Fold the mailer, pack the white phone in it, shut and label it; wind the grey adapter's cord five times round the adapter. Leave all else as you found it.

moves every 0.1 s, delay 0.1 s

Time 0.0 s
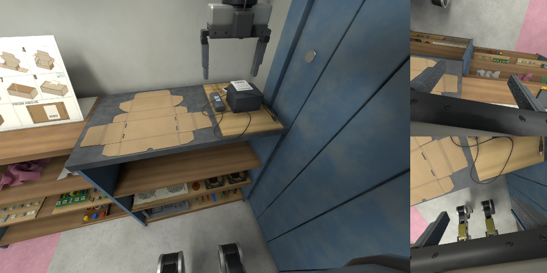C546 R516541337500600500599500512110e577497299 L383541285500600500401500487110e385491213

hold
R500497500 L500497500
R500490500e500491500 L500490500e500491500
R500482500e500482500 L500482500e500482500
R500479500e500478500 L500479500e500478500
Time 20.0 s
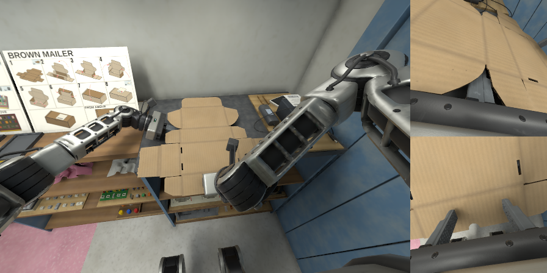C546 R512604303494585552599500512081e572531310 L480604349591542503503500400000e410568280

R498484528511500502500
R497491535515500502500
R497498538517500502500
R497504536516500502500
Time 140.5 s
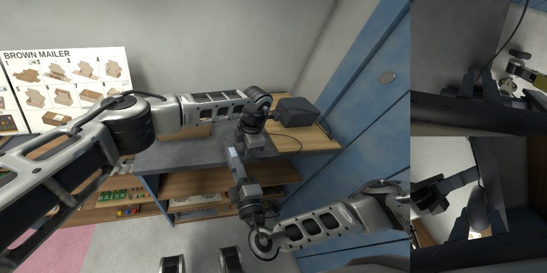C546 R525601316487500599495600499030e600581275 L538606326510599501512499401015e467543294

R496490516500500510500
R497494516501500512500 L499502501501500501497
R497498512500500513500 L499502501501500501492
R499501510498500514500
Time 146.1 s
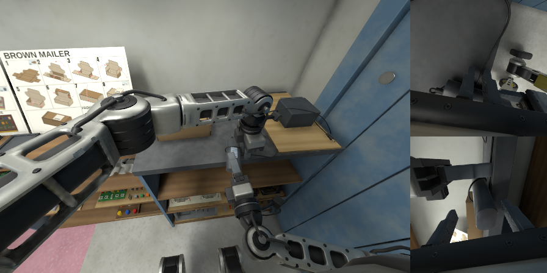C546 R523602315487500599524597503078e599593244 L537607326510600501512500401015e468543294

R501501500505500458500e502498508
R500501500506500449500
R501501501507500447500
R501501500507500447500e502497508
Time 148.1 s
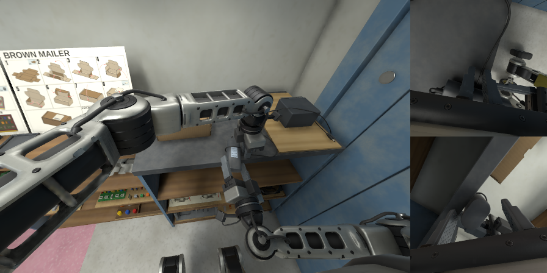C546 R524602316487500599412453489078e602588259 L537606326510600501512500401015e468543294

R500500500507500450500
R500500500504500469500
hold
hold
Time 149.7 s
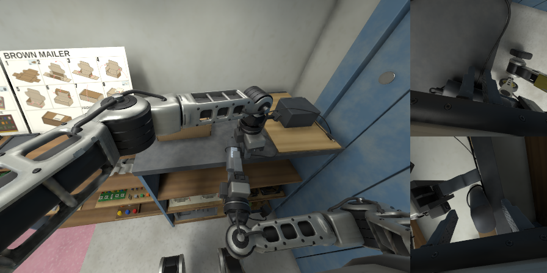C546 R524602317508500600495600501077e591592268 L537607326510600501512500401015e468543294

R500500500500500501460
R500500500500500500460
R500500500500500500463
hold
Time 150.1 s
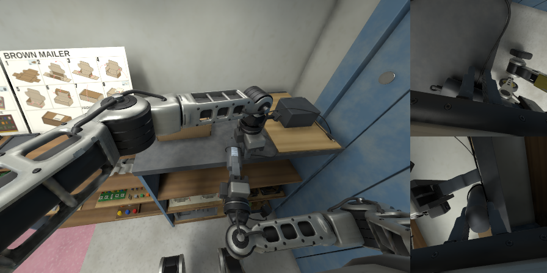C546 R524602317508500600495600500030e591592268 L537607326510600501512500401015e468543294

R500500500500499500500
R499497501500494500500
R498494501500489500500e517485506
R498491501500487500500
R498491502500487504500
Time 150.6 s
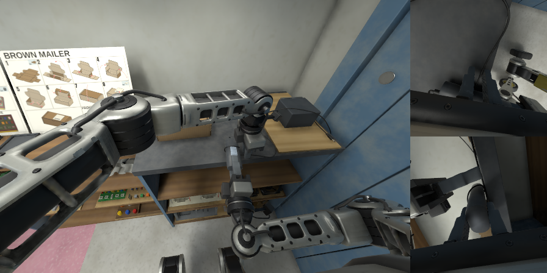C546 R524601317497501600495600499030e597586269 L537607326510600501512500401015e468543294

R499493501499492524500
R499495500496498545500 L500501501
R499497500494500554500e501504493
R499497500494500556500
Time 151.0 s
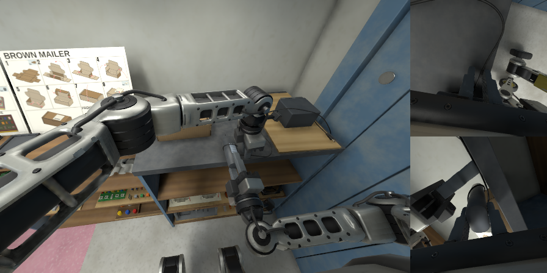C546 R523599317487501599461592494030e601584268 L537607326510600501512500401015e468543294

R500497500494500556500
R500497500493500556500 L500501502
R499498500493500556500e500504493
R500499500493500556500
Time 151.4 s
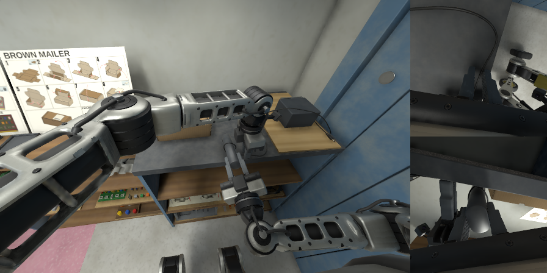C546 R523598317487500599406531488030e601586264 L537607326510600501512500401014e468543294

R500499500494500556500 L500501502
R500499500493500556500
R500500500493500556500e500503493 L500500502
R500500500493500556500 L500500502500500499500
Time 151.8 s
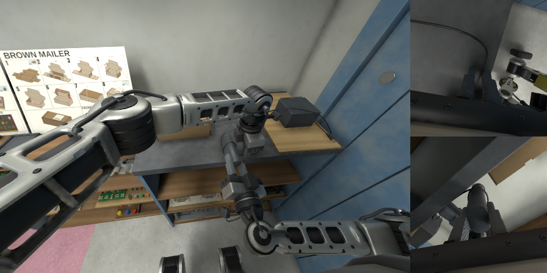C546 R523597317487500599415449489030e601588260 L537607326510600501512500401014e468543294

R500499501493500556500
R500499500493500556500 L500500501
R500499500493500556500e500503493
R500500500493500556500 L500500501
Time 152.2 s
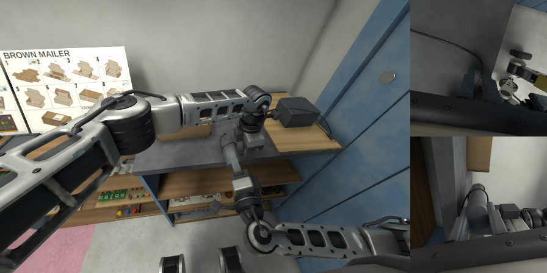C546 R523597317487500599492400499030e601590255 L537606327510599501512500401015e468543294

R500500500493500557500
R500499500494500557500e499502492
R500499500494500556500
R500500499493499556500
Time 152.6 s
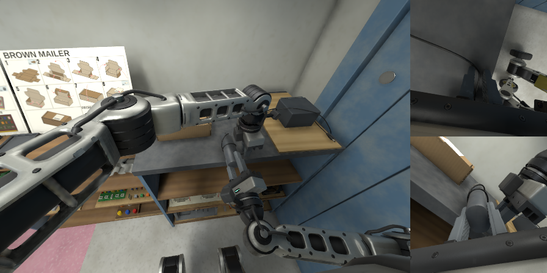C546 R523597317488500599562422508030e601591252 L537606327510599501512500401015e468543294

R500500499493499556500
R500499500493500556500e499503493
R500499500493500556500
R500498500493500556500
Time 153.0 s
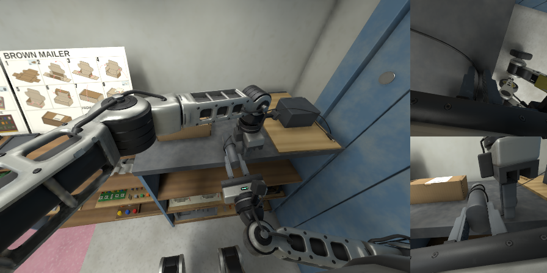C546 R523598317487500599599496513030e600592248 L537607327510599501512500401015e468543294

R500499500493500556500e499502492
R500499500494500556500
R500500500494500556500
R500501499494499553500e499502493
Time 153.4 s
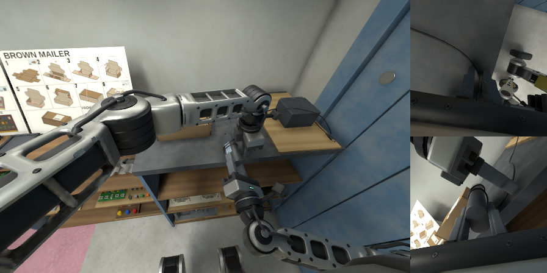C546 R523598317488500599560580507030e599594243 L537607327510599501512500401015e468543294

R500507500496499533500
R500514500499500511500
R500510500
R499504499500500501540
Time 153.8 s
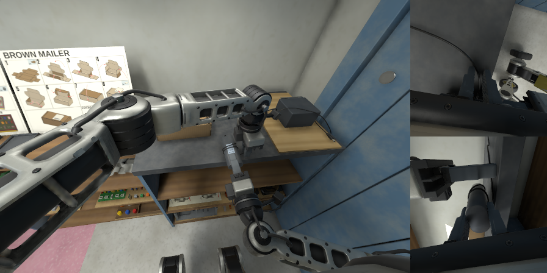C546 R523601317487500599524597503030e599594242 L537606327510599501512500401015e468543294

R500500500500500500540
R500500500500500500540
R500501500500500500516
hold
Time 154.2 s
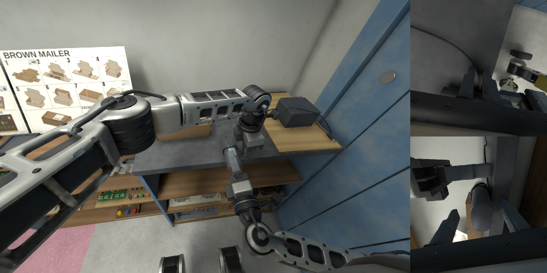C546 R523601317487500599524597503079e599594242 L537606327510599501512500401015e468543294

hold
R500500500500500496500
R501500499503500478500
R501500499506500458500e503497506
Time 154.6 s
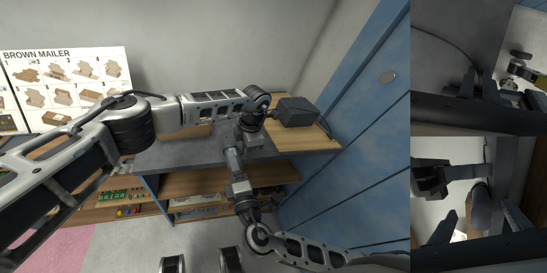C546 R523602317487500599526596503079e598594242 L537606327510599501512500401015e468543294

R501501499507500448500
R501501499507500447500
R501501498507500447500e502497507
R501501499507501447500
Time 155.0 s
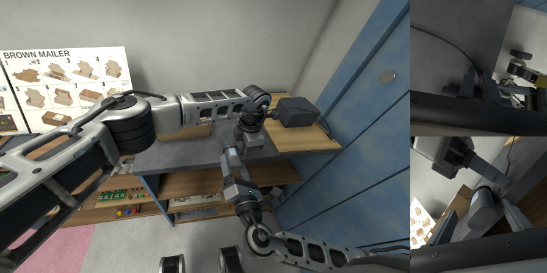C546 R523602316487500599587547512079e600593245 L537607327510599501512500401015e468543294

R501501500507501447500
R500500500507500447500e502498508
R500500500507500446500
R500500500507500447500
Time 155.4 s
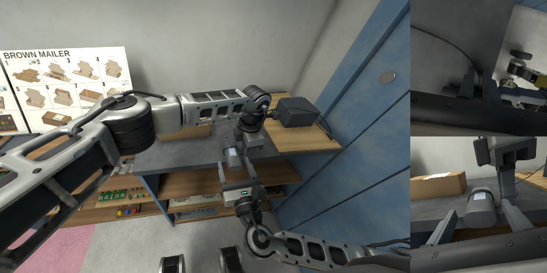C546 R524602316487499599594468512079e601592248 L537606327510599501512500401015e468543294

R500500500506500447500e501497508
R500500500507501447500
R500500500507500447500
R500500500507500447500e501497509
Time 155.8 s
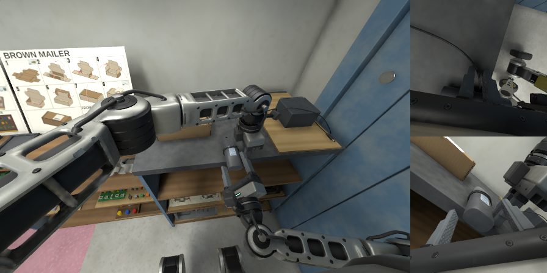C546 R523602316487500599542409505079e601591250 L537606327510599501512500401015e468543294

R500500500507500446500
R500500500507500446500
R500500500507500447500
R500500500507500447500e500497509
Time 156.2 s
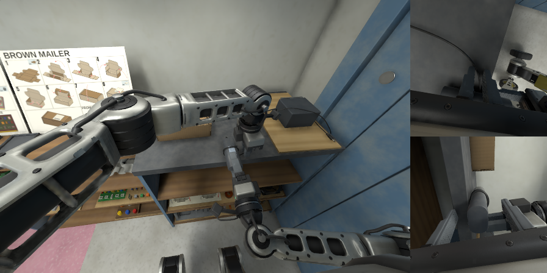C546 R524602316487500599463407496079e601590254 L537607327510599501512500401015e468543294

R500500500507500447500
R500500500507500447500
R500500500507500447500
R500500500507500450500e500497509
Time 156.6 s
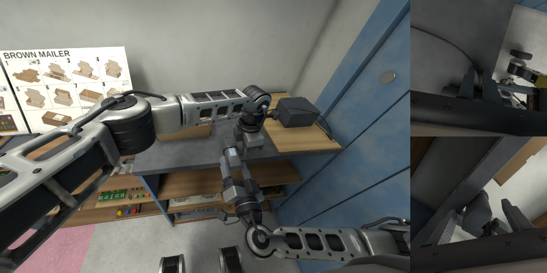C546 R523603316487500599408463488079e601589257 L537607327510599501512500401015e468543294

R500500501504500469500
hold
R500500500500500499500
hold
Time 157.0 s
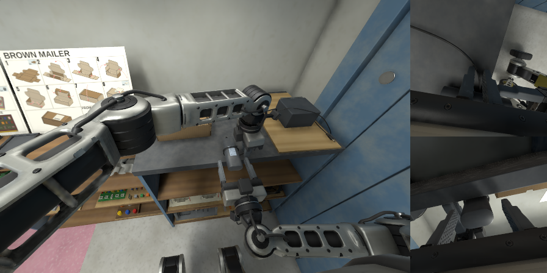C546 R524602316487500599401500487079e601588259 L537607327510599501512500401015e468543294

R500500500501500497500
R500500500503500479500
R501500501505501461500
R501500501506501452500
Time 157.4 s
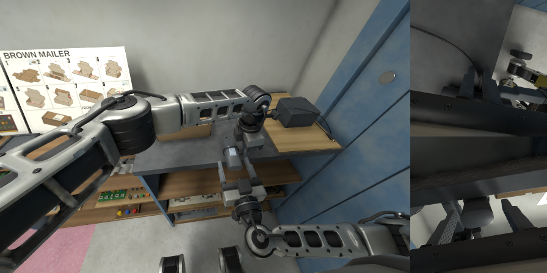C546 R524603316488500599403522488079e601588259 L537607327510599501512500401015e468543294

R501500501506501450500e499497510
R501500501506501450500
R501500502506500450500
R501500501505500450500
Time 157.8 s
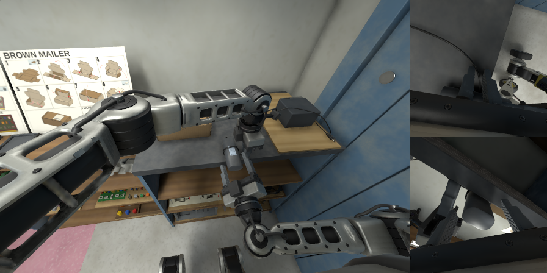C546 R524602317489500599444583494079e601587263 L537606327510599501512500401015e468543294

R501499500505500454500
R500500500503500471500e499498507
R500500500501500490460
R499500500500500499460
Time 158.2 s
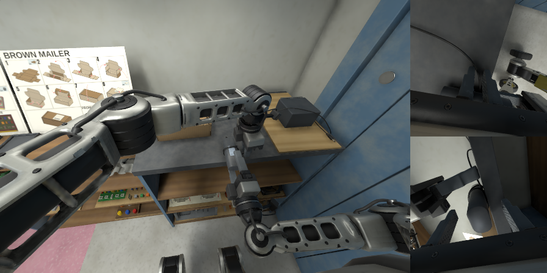C546 R524602317489500599494600499079e601586265 L537606327510599501512500401015e468543294

R500500500500500501460
R500500500500500500460
R500500500500500500463
hold
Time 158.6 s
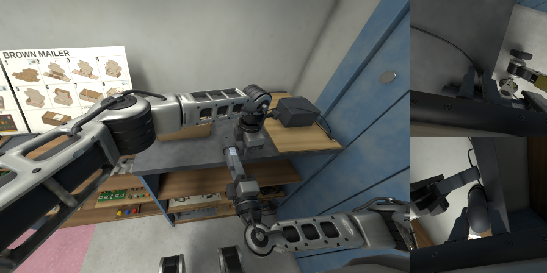C546 R524602317489500599495600499030e601586265 L537606327510599501512500401015e468543294

R500499500
R499493499500499500500
R497488498500498504500
R497489499498499524500
R499493499495500545500 L500500501
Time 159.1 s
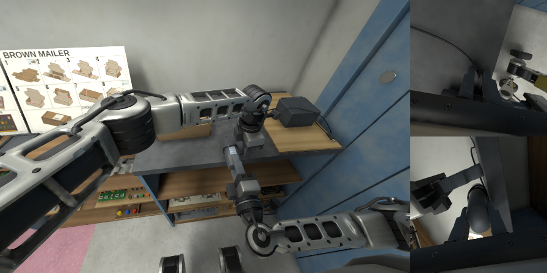C546 R523599316487501599488599498030e601586265 L537606327510599501512500401015e468543294

R499496499494500554500e500502493 L500500502
R499497500494500555500
R499497500494500556500 L500501501
R499497499494500556500 L499501501
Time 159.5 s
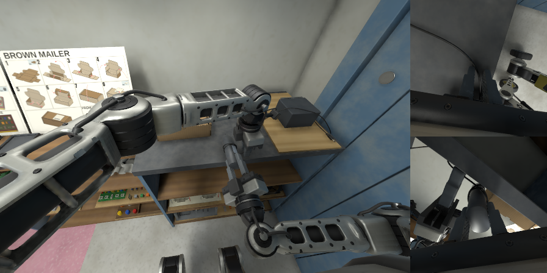C546 R523598316487501599421560489030e602587261 L537607328510599501512500401015e468543294

R499498500493500556500e500504493 L499500502500500499500
R500499500493500556500
R500499500494500556500 L500500502
R500499500494500556500 L500500502
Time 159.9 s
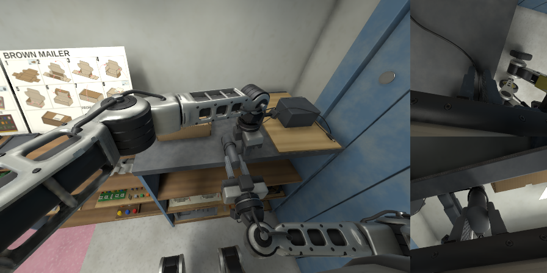C546 R523597316487500599403479488030e601589257 L537606328511599501512499401015e468543294

R500499500493500556500e500502493 L500500501
R500499500493500556500
R500499500493500556500 L500501501
R500500500493500556500e500503492 L500501501501500499500
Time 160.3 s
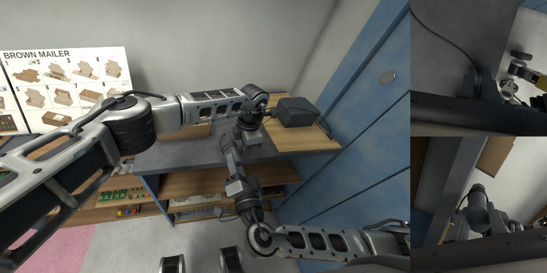C546 R523598316488500599452412494030e601590253 L537607329511599501512500401014e468544294

R500499499493499557500 L500500502
R500499500494500557500
R500500500493500556500e499503493
R500500500493500556500
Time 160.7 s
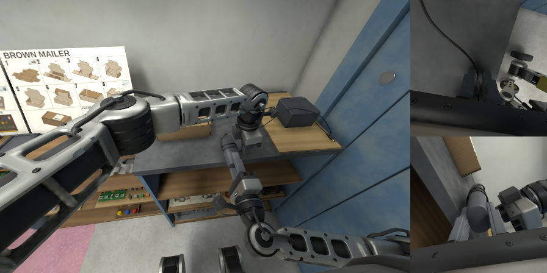C546 R523598316488500599535406504030e601592250 L537606329512599502512500401015e467544294

R500499500493500556500
R500499500493500556500e499502492
R500499500494500556500
R500499499494499556500
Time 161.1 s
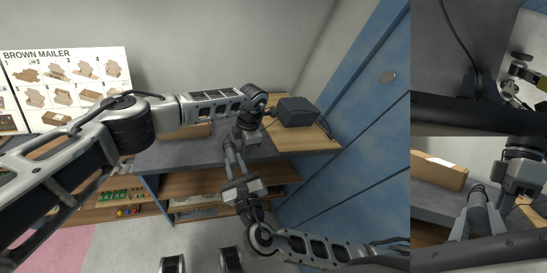C546 R523597316488500599593465512030e600593246 L537606329512599502512500401015e467543294

R500499499493499556500e499501493
R500499500493500556500
R500499500493500556500
R500500500494500556500e498502492
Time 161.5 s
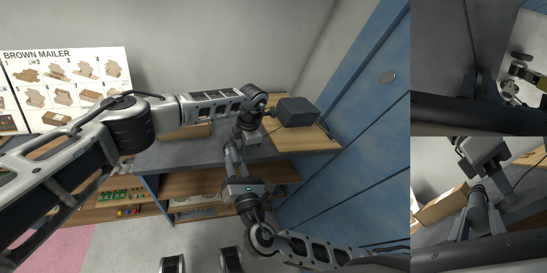C546 R523598316487500599587547511030e599594242 L537606329512599502512500401015e467543294

R500499500494500557500
R500501500494500553500
R500508499496499533500
R500513500
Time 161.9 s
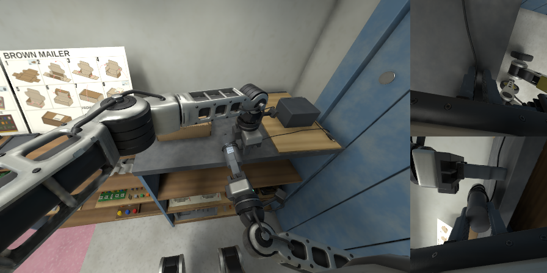C546 R523598316488500599528596504030e598595238 L537607329512599502512500401015e467544294

R500510500
R500504500500500500540
R500501500500500500540
R500500500500500500540
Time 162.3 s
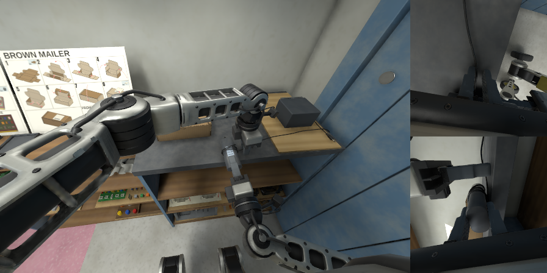C546 R523602316487500599524597503047e598595238 L537607329512599502512500401015e467544294

R500500500500500500516
hold
hold
R500500500500500496500
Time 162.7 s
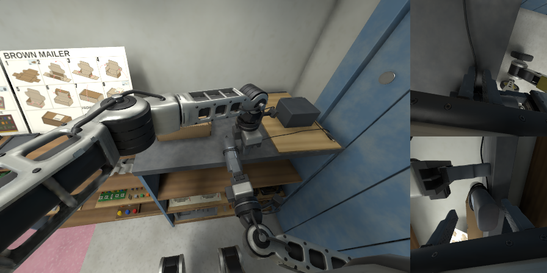C546 R523602316487500599524597504079e598595238 L537607329512599502512500401015e467544294

R500501500503501478500e501499506
R501501500506501458500
R501501500507500449500
R501501500506500447500e503498507
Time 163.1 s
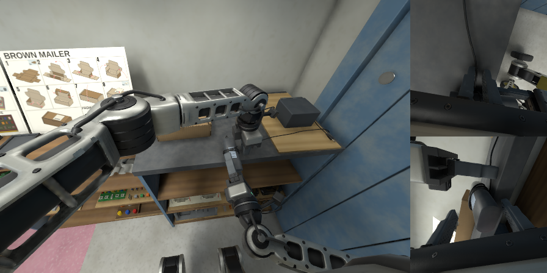C546 R523602316487499599562578508079e599594240 L537607329512599502512500401015e467544294

R501501500506500446500
R500501500507500447500
R500500500507500447500e502498508
R500500500507500447500
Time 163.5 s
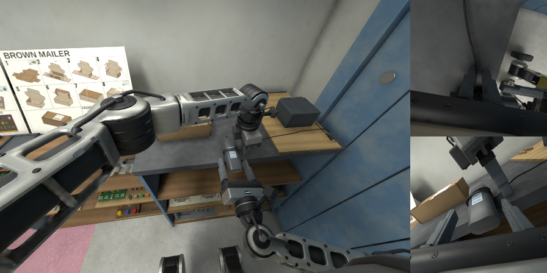C546 R523603316487500599599508513079e600593244 L537607329512599502512500401015e467544294

R500500500507500447500
R500500500507500447500e501498508
R500500500507500447500
R500500500507500447500
